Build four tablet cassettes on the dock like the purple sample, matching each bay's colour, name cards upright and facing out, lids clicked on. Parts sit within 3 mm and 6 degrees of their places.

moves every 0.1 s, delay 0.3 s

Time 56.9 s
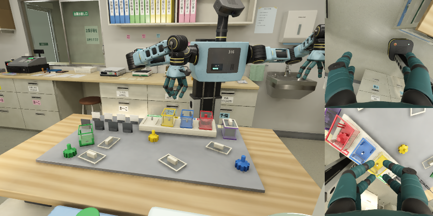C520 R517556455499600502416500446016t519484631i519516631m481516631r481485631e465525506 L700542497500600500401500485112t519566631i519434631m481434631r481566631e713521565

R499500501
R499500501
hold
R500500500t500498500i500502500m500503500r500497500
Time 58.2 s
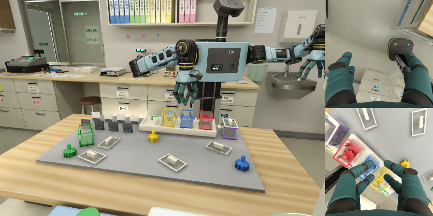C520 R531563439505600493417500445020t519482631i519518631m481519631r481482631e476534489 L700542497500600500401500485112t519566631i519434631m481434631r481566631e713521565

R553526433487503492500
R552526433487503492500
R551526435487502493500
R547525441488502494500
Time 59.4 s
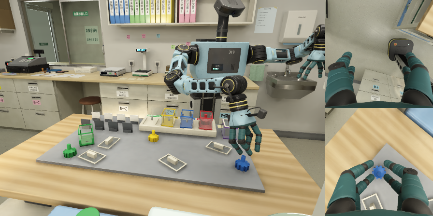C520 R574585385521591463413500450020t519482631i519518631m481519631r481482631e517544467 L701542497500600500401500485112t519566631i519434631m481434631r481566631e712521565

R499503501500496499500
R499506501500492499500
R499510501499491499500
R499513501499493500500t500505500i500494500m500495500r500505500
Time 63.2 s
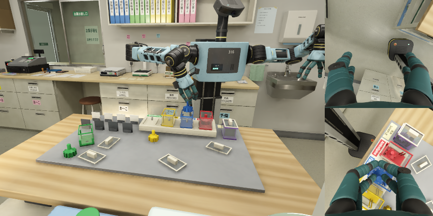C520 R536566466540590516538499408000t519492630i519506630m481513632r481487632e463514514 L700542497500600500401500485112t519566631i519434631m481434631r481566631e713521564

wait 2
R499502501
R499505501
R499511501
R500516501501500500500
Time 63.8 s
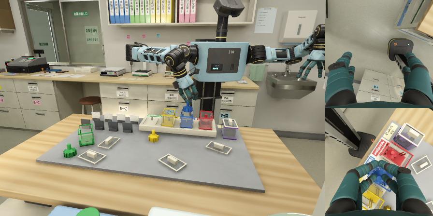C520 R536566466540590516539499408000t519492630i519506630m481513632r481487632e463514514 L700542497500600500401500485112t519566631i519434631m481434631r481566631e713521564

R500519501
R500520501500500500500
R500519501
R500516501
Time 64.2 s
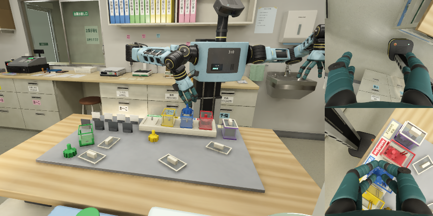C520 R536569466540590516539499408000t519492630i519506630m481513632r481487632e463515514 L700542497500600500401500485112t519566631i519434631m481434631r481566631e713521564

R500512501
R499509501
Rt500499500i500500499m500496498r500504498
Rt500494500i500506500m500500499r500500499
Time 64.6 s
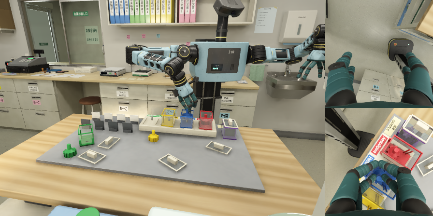C520 R536576466540590516539499408000t519492630i519506630m481513632r481487632e463517513 L700542497500600500401500485112t519566631i519434631m481434631r481566631e713521565

R500500501t500492501i500510501m500503500r500497500
Rr500497500
Rm500503500r500497500
Rm500501499
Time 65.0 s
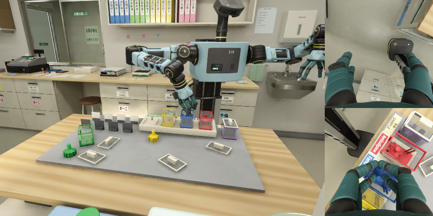C520 R536578466540590516539499408000t519491630i519507630m481513631r481487632e463517513 L700542497500600500401500485112t519566631i519434631m481434631r481566631e713521565

Rm500501500r500499500
hold
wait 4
R500500502
hold
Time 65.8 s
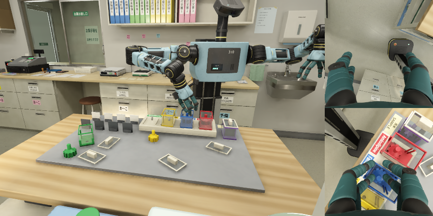C520 R536578466540590516539499408015t519484631i519516631m481517631r481484632e463518513 L700542497500600500401500485112t519566631i519434631m481434631r481566631e713521564

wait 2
R500493501
R499486500t500497500i500503500m500502500r500498500
R496483498
R491485495500499500500
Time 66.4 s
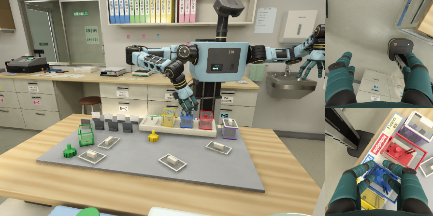C520 R536578466540590516539499408015t519484631i519516631m481517631r481484632e463517513 L700542497500600500401500485112t519566631i519434631m481434631r481566631e713521564

R479490487500498500500
R465495477500497500500
R449498466500497500500
R437500458500496500500
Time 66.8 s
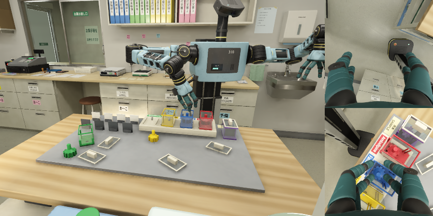C520 R535573465540590516540499408020t519482631i519518631m481518631r481482632e463516513 L700542497500600500401500485112t519566631i519434631m481434631r481566631e713521564

R430503453500495500500
R431508454501495500500
R441520461501496501500
R454530471500497501500e513530477
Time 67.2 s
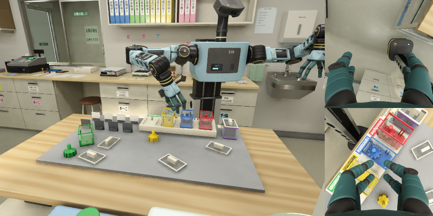C520 R517572453540590518543499410021t519481631i519519631m481519631r481482632e463517513 L700542497500600500401500485112t519566631i519434631m481434631r481566631e713521564

R471532482500498502500e510519484
R485526491
R494516497499499502500
hold
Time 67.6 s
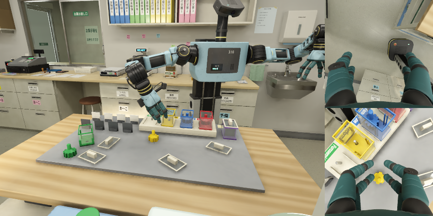C520 R497579439540589521548500412021t519481631i519519631m481519631r481482632e467530505 L700542497500600500401500485112t519566631i519434631m481434631r481566631e713521565

hold
R500501501
hold
hold
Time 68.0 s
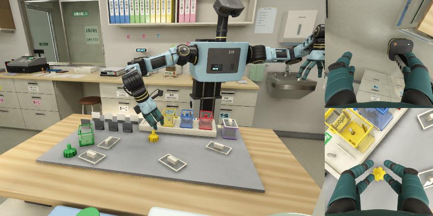C520 R495585438539590521549500413021t519481631i519519631m481519631r481482632e468533503 L700542497500600500401500485112t519566631i519434631m481434631r481566631e713521565

hold
R500503501
R499506501500501500500
R499511501
R500513501t500506500i500494500m500494500r500506500
R500513501
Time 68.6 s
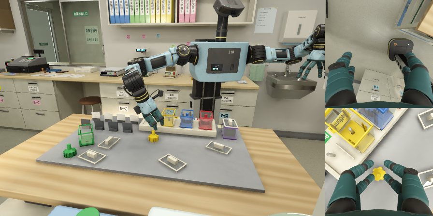C520 R495585438538590521549500413021t519481631i519519631m481519631r481482632e468533503 L700542497500600500401500485112t519566631i519434631m481434631r481566631e713521565

R500510501m500494500r500506500
R500505501t500506500i500494500m500494500r500506500
Rt500506500i500494500m500499500r500501500
Rt500506500i500494500m500499499r500501499
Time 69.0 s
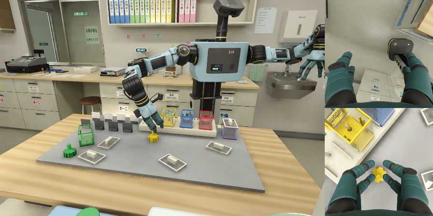C520 R495589438538590521548500412013t519485631i519515631m481515632r481485632e468534503 L700542497500600500401500485112t519566631i519434631m481434631r481566631e713521565

Rt500506500i500494500
R500500501t500502499i500497499m500494498r500506498
Rt500504497i500493496m500489496r500511496
Ri500494497m500490497
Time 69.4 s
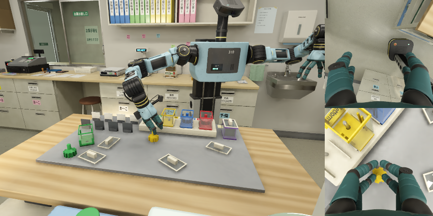C520 R495591438538590521548500412000t519493631i519508631m481514632r481486632e469535502 L700542497500600500401500485112t519566631i519434631m481434631r481566631e713521565

Rt500502499i500497498m500493498r500508498
Rm500493498
R500499501
R500494501
R500487501
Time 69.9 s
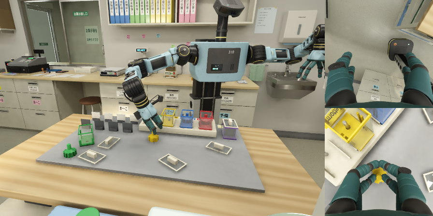C520 R495591438538590521548500412000t519494630i519507631m481513632r481487632e469535503 L700542497500600500401500485112t519566631i519434631m481434631r481566631e713521565

R500473501
R500461502
R502451505500501500500
R505448510500502500500
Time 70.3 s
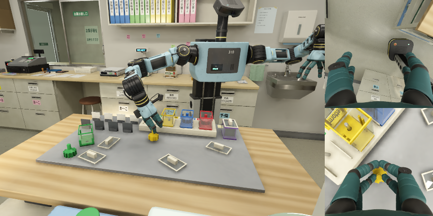C520 R494588438538590521548500412000t519494631i519507631m481513632r481487632e468534503 L700542497500600500401500485112t519566631i519434631m481434631r481566631e713521565

R511454521500503499500
R518464533500504499500
R528478548500506499500
R535489559501508499500e494421551
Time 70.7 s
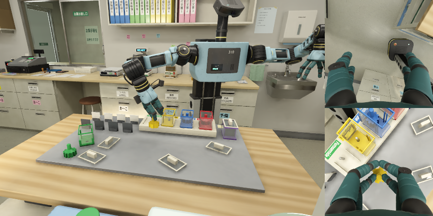C520 R496572439538590520546500411000t519494631i519507631m481513632r481487632e467529504 L700542497500600500401500485112t519566631i519434631m481434631r481566631e713521565

R536496562501509499500
R532500556501509498500
R524502542501507498500
R516503528
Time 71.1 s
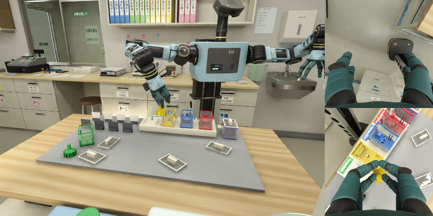C520 R505565455539591516540499408000t519494631i519507631m481513632r481487632e462509517 L700542497500600500401500485112t519566631i519434631m481434631r481566631e713521564

R508503515501502499500
hold
hold
hold
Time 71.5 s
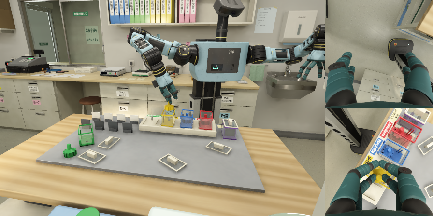C520 R513565469541590514533499406000t519494631i519507631m481513632r481487632e465494529 L700542497500600500401500485112t519566631i519434631m481434631r481566631e713521564

R499503502
R499506502
R499512502
R500517501
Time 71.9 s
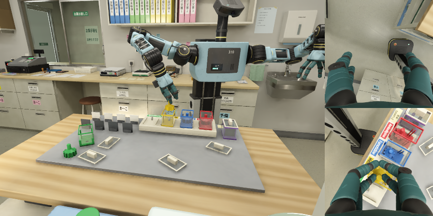C520 R514565469542590514533499405000t519494631i519507631m481513632r481487632e465493530 L700542497500600500401500485112t519566631i519434631m481434631r481566631e713521564

R500520501
R500520501500500500500
R500518501
R500515501
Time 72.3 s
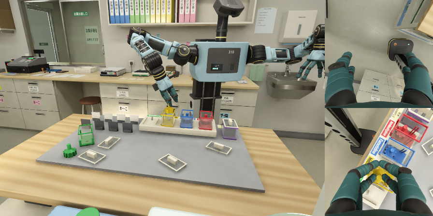C520 R513570470542590514533500405000t519494631i519507631m481513632r481487632e465494529 L700542497500600500401500485112t519566631i519434631m481434631r481566631e713521564

R500512501
R500509501t500501499
R500506501t500499500i500500499m500495498r500505498
Rt500494500i500505500m500499499r500500499
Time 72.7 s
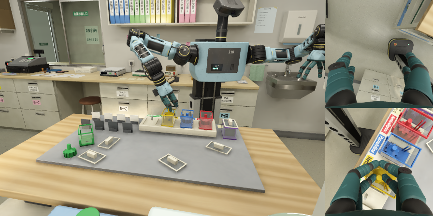C520 R513576470542590514533500405000t519494631i519507631m481513632r481487632e464496527 L700542497500600500401500485112t519566631i519434631m481434631r481566631e713521564

Rt500491501i500509501m500502499r500497499
Ri500508501m500503499r500497499
Rr500497499
Rt500498500
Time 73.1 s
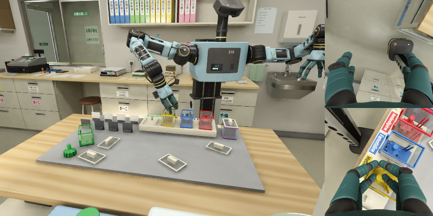C520 R514578470542590514533500405002t519491631i519509630m481514632r481487632e464497526 L700542497500600500401500485112t519566631i519434631m481434631r481566631e713521564

Rr500499500
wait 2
R499493501
R499486501
R496483501500501500500
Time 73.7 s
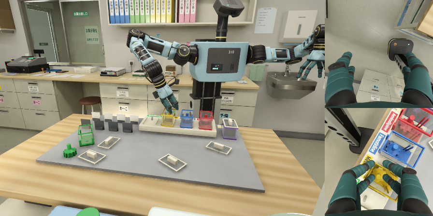C520 R514578470542590514533500405015t519484631i519516631m481516631r481483631e464497526 L700542497500600500401500485112t519566631i519434631m481434631r481566631e713521564

R490485500500502501500
R476490497499505504500
R459495495498508507500
R440498492497512511500
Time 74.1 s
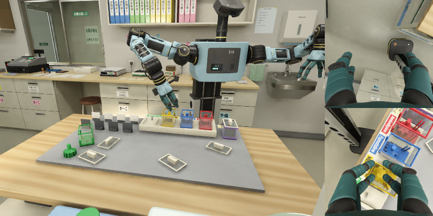C520 R513574469542590514532500405015t519484631i519516631m481516631r481483631e464496528 L700542497500600500401500485112t519566631i519434631m481434631r481566631e713521564

R426500490497515513500
R417503489498518515500
R413508488498518516500
R412515487499519517500e500499489
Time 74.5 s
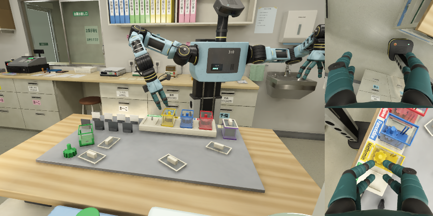C520 R498573467535594508522500402015t519484631i519516631m481516631r481483631e466492532 L700542497500600500401500485112t519566631i519434631m481434631r481566631e713521564

R413522487500518518500
R419525488501517517500
R429526490501515515500
R447521493501511511500
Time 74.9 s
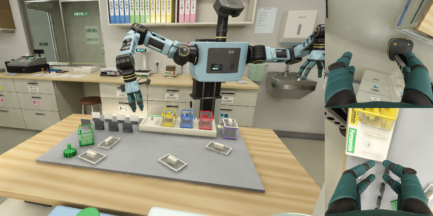C520 R468576462518598500500500400015t519484631i519516631m481516631r481483631e467490532 L700542497500600500401500485112t519566631i519434631m481434631r481566631e713521564

R464515496500508508500
R481508498
hold
hold
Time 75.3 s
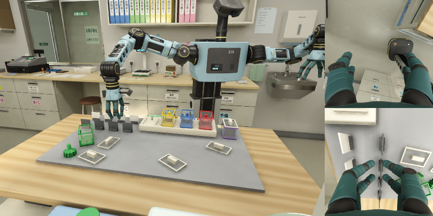C520 R443585459503600500483501401015t519484631i519516631m481517631r481483631e464497524 L700542497500600500401500485112t519566631i519434631m481434631r481566631e713521564

hold
hold
hold
R500502501
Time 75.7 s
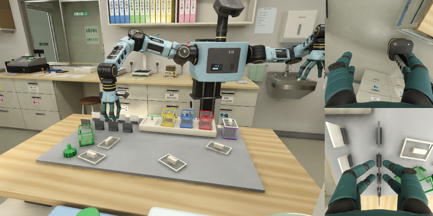C520 R441586458501600500481500402015t519484631i519516631m481516631r481483631e464498523 L700542497500600500401500485112t519566631i519434631m481434631r481566631e713521564

R500506501
R500510501
R500512501t500505500i500495500m500496500r500505500
R500511501
R500508501t500505500i500495500m500496500r500505500
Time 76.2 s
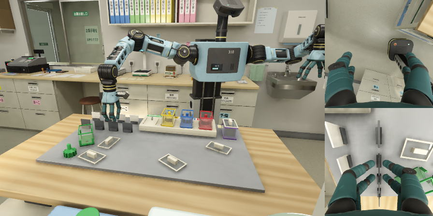C520 R441587458500600500481500402015t519484631i519516631m481517631r481483631e464498523 L700542497500600500401500485112t519566631i519434631m481434631r481566631e713521564

R501505501t500506500i500494500m500496500r500505500
R501502501t500505500i500494500m500496500r500505500
Rt500505500i500494500m500496500r500505500
Rt500500499i500500499m500496500r500505500
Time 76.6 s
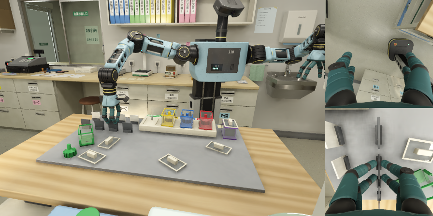C520 R441591458500600500481500402006t519489631i519511631m481513631r481488631e463500522 L700542497500600500401500485112t519566631i519434631m481434631r481566631e713521564

Rt500500499i500500499m500495500r500501500
Rt500505498i500493497m500497498r500504498
Rt500509497i500486495m500491496r500510495
R500498501t500513495i500481492m500486493r500516492
R500492501i500481491m500485492r500516491
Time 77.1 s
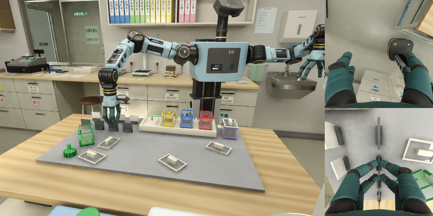C520 R441591458500600500481500402002t519491631i519510632m481509631r481492632e463500522 L700542497500600500401500485112t519566631i519434631m481434631r481566631e713521564

R501483501r500516492
R505467501
R512452500r500515493
R529444499
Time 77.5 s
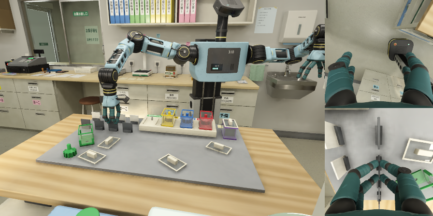C520 R441590458500600500481500402000t519493631i519508632m481508631r481493631e463500522 L700542497500600500401500485112t519566631i519434631m481434631r481566631e713521564

R548445498
R568458497e513471510
R583472496
R591487496
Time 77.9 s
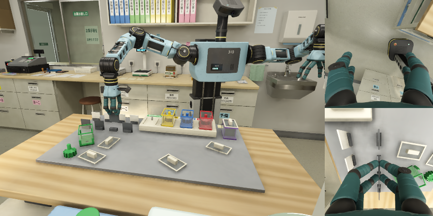C520 R445577458500600499481500402000t519493631i519508632m481508630r481493631e465493526 L700542497500600500401500485112t519566631i519434631m481434631r481566631e713521564

R594495496
R595499496e501501477
R595500495500500499500e501505466
R595500495e504506456
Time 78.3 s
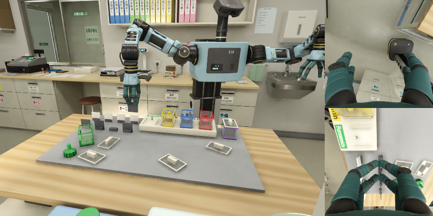C520 R475565456499600500481499402000t519493631i519508632m481508630r481493631e470484527 L700542497500600500401500485112t519566631i519434631m481434631r481566631e713521564

R594499495e515497448
R594499495e530483443
R594500496
R590501497e548483443
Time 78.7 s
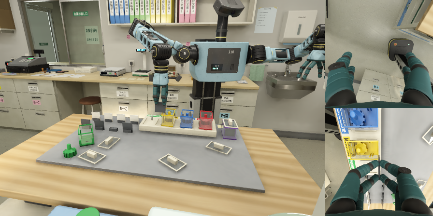C520 R503565454498600500482500402000t519493631i519508632m481508630r481493631e470485518 L700542497500600500401500485112t519566631i519434631m481434631r481566631e713521564

R581502498e540498449
R562504499e527510459
R541505499e516514471
R521504500e507511484
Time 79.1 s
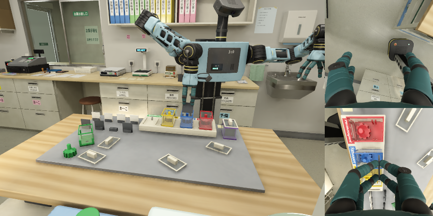C520 R535564452497600500481499402000t519493631i519508632m481508630r481493631e484477498 L700542497500600500401500485112t519566631i519434631m481434631r481566631e713521565

hold
R502500501
hold
hold
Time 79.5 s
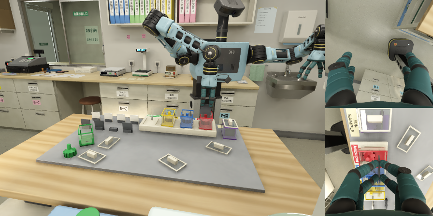C520 R552566451499600500482500402000t519493631i519508632m481508630r481493631e492480486 L700542497500600500401500485112t519566631i519434631m481434631r481566631e713521565

hold
R499501501
R499503501500501499500e497506497
R499505501e496509496
R499506501e497509496
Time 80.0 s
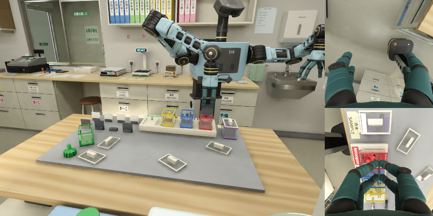C520 R553566451500600500481500402000t519493631i519508632m481508630r481493631e492480486 L700542497500600500401500485112t519566631i519434631m481434631r481566631e713521565

R499506500e499507496
R500506501e500506496
R500506501
R499507501
